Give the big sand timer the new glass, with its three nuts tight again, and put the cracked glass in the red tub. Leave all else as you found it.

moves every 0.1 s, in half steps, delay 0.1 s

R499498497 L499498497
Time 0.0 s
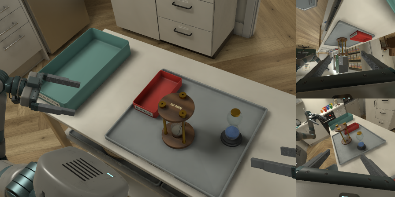C549 R569700362436555553576544547128e614721264 L420699426590544503494507600128e335739381

R499496497 L499496497
R499490497e499492502 L499490497e500490500
R501480498e499482502 L501480498e500480500
R501468498e499470502 L501468498e500468500
R501458498e500458500 L499456497e500458500
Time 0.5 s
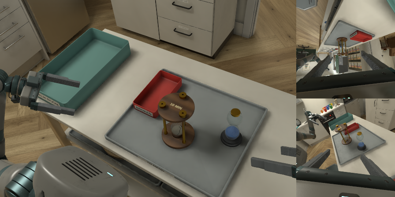C549 R569699362436555553576544547128e614720265 L420698426590544503494507600128e335737381

R499446497e501448503 L499446497e499448502
R499436497e502440505 L499434497e498438506
R499432497e502438505 L499432497e498436506
R499432497e502438505 L499432497e498436506
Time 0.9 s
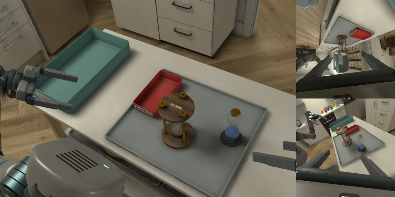C549 R569691362436555553576544547128e614712265 L420690426590544503494507600128e335730381

R501438498e500442504 L501438498e499440504
R499442497e499446502 L501444498e500444500
R499444497e499446502 L501444498e500444500
R499442497e499444502 L499442497e500444500
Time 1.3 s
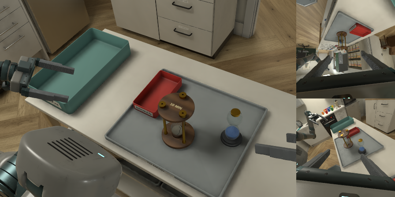C549 R569681362436555553576544547128e615703265 L420680426590544503494507600128e335720382

R499440497e501444503 L499440497e499442502
R501444498e499446502 L499444497e500446500
R501444498e499446502 L499444497e500444500
R501442498e499444502 L499442497e500444500
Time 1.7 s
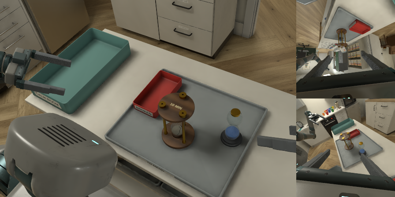C549 R569672362436555553576544547128e615694265 L420671426590544503494507600128e335711382

R499442497e499444502 L499442497e502442501
R499440497e499442502 L499440497e501442503
R499444497e499444502 L499442497e502444501
R499442497e499444502 L501442498e500442500
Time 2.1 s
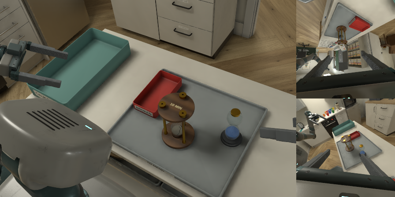C549 R569663362436555553576544547128e615685265 L420662426590544503494507600128e335702382

R499442497e499442502 L501442498e500442500
R499440497e499442502 L501440498e500442500
R499438497e501440503 L499438497e499440502
R499440497e501442503 L499440497e499442502
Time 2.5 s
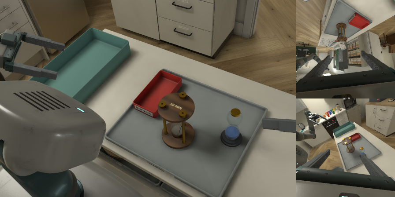C549 R569654362436555553576544547128e615675265 L420653426590544503494507600128e335693382

R499444497e499446502 L499444497e500444500
R499444497e499446502 L499442497e500444500
R499442497e499444502 L499442497e500444500
R501442498e499444502 L499442497e500442500
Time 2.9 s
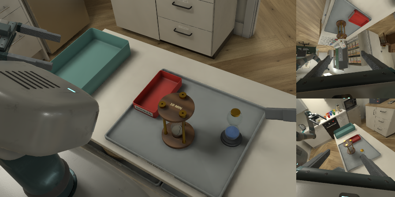C549 R569645362436555553576544547128e615666265 L420644426590544503494507600128e335684382

R501444498e499444502 L499444497e500444500
R501450498e498448499 L499450497e503448497
R499458497e497454497 L499458497e504456495
R499468497e497466497 L499468497e504468495
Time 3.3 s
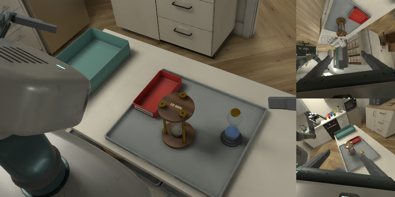C549 R569636362436555553576544547128e615657265 L420635426590544503494507600128e335675381

hold
hold
hold
hold
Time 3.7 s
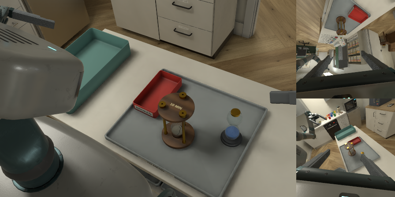C549 R569633362436555553576544547128e614653264 L420632426590544503494507600128e335671381

B499501498
B493507490
B485517477
B477527463
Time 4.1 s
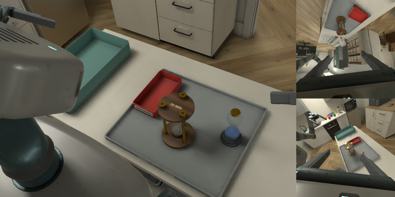C549 R569633361436555553577544546128e613653262 L421632426590544502495507600128e335671382

B470536451
B465543442
B461547437
B460549434
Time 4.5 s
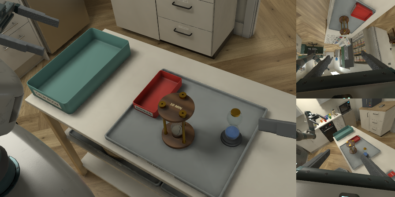C549 R559632341444555562583544535128e589653238 L421631426589544489509507599128e331671394

B461548434
L502498501 B463546437
B467541443
B472534452
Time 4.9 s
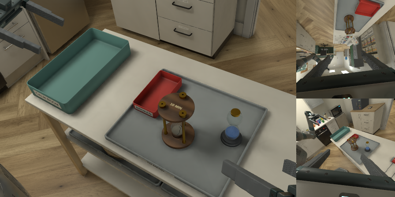C549 R540632317457555572588544519128e550653210 L421631428586544472528507596128e327671414

B479525464
B486515478
hold
hold
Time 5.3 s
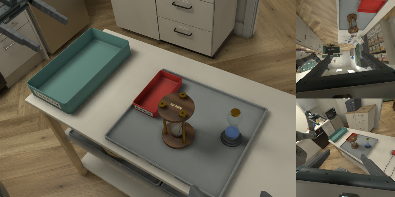C549 R527632306466556576590543508128e526653198 L422631429582543463538507592128e327671426

hold
hold
hold
hold
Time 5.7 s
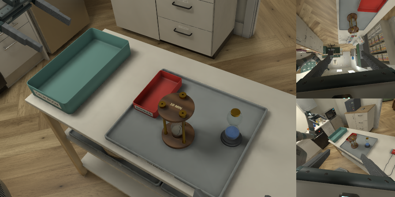C549 R529633305465555576589544508128e526653198 L424631428582544463538507592128e327671425

hold
hold
hold
R499504502500500500492 L506502496504500501492
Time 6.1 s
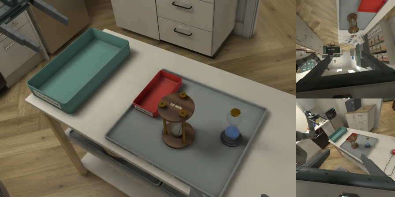C549 R528632305466555576590544508128e526653197 L422631428582544463538507592128e327671425

R495508507500500500483 L512506496506502500484
R492518516502502501500 L528512494515504501500
R492528527503502503492 L543520493523504502491
R489540539504504506500 L564534495532506506500
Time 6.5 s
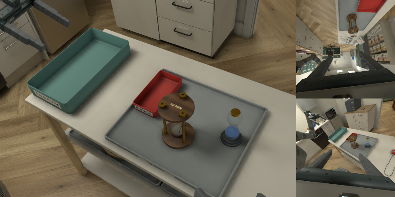C549 R528634306466555576589544508111e526654198 L425632428581545463539504592112e328670426

R487552551505504508492 L579544494543510506492
R482562559507506509500 L591554496551514507500
R479568567508506512492 L599560499557516507492
R475570572510506514500 L600564502564520507500
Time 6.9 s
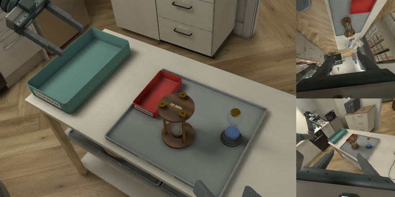C549 R526642314465552578588547508095e524661201 L437639427578555470544487589095e330665431

R472570573511506517491 L599568504565522508492
R471568575512508520500 L595568504567528509500
R471566575511508521492 L592570505569532511492e579456552
R473566575512508524500 L591568503568536513500e605482544
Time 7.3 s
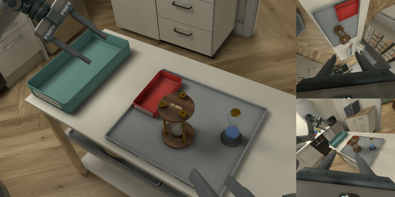C549 R522653326464545582584554508078e519672207 L453650428572567482555461574079e336655440

R475566576513510528492 L590568500566540517491e630508535
R474564578512510530500 L589566496566546519500e645520525
R474562578511512532491 L587566490565552521492
R476562579511512534500 L583564485562556524500
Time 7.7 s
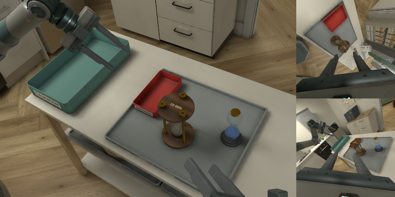C549 R518664339462533586575566508062e512685214 L467661428563577493572445542062e354654446

R479562578510512536492 L578562481561560525492
R479562578510514536500e435570563 L571560476558564528500
R479564578507514537492 L568558474555568530492
R479564578507514537500 L562556472550572532500
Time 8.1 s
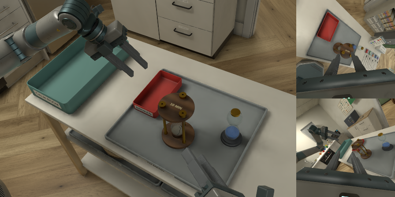C549 R515674351462521590561579508045e503696223 L480672426551586502586449497046e376657447

R481564576505514536497 L556554472547576533497
R481566576503514537500 L547554471542578535500
R480564576503514537500 L543552471538580536500e595472491
R478566575501514537500 L536548473533582536500e588456495
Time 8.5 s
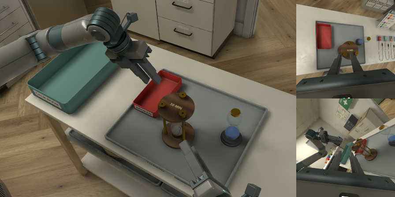C549 R512684364465510593544589506034e493705233 L490681422537593508583472451035e394655446

R476568574501514537500 L528546477529584537500
R475568572499514536500 L519544484522584538500
R473570571497512535500 L511542487513584539500e562452496
R472566568495512535500 L503534493505580536500e550454498
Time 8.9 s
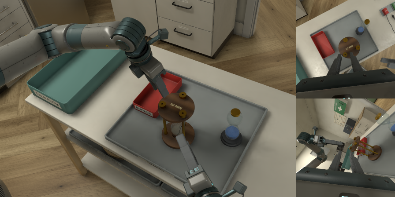C549 R509695376471503596525597505034e482711242 L495690418521597511555498416035e407649445

R474562563495512530500 L496526499498572533500e537448504
R474554552496510526500 L491516501492560527500e526450506
R478544541496508522500 L490508505488548519500e515460506
R483530528496506516500 L490502503489532513500
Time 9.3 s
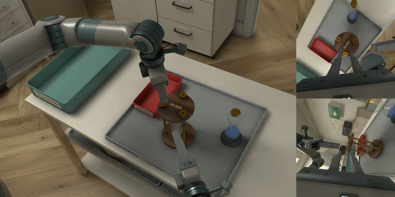C549 R505706387476500597508600502034e474715250 L496695418506600506516505401035e414641445

R488520519498504510500 L493498502491520507500
L496496500494510504500
R497504503
L499498497
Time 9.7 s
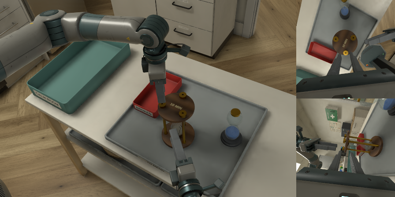C549 R503710391479500598501600500034e470715254 L495695419500600500501500400035e415638446

R499500497
hold
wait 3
R500496496 L497496497
R498494495 L498496495
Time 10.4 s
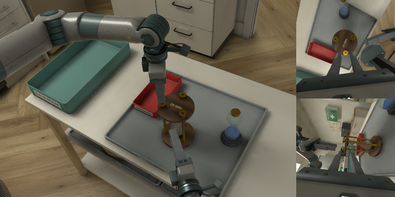C549 R502711391479500598500600500034e470716254 L495695419500600500500500400035e415638446

hold
hold
R499498497
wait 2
R497498507 L499508497
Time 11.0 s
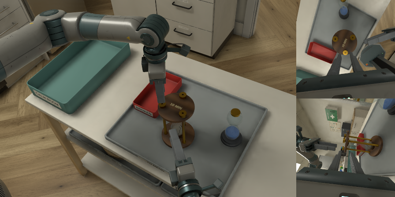C549 R502710391479500598500600500034e470716253 L494695419500600500500500400035e415638446

R493498519 L499520497
R488496536499502502500 L498540499
R486496553 L498554499
R483496566e495494562 L498554499
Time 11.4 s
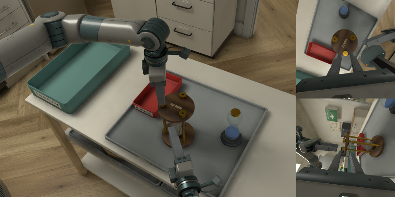C549 R501710395479500598500600500034e470715256 L495699419500600500500500400035e414639445

R484498569e498492568 L498548499
R485498561e498492561 L500534500
R488498549e500492549 L499524497
R490496537e502494539
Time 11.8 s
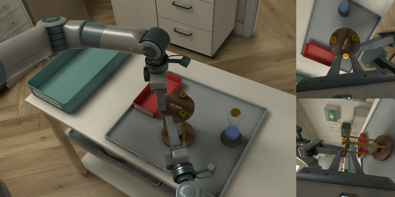C549 R499710406480500598499600500034e469715265 L494707419500600500500500400035e414643445

R493498525e502494529
R494498515e501496520 L499500497
hold
hold
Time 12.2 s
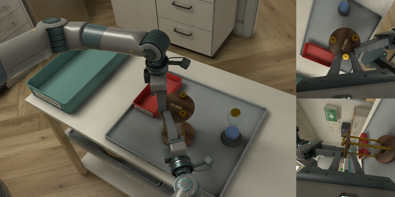C549 R498710410480500598499600500034e469714270 L494708419500600500500500400035e413644444

hold
R501498498500500500466
hold
hold
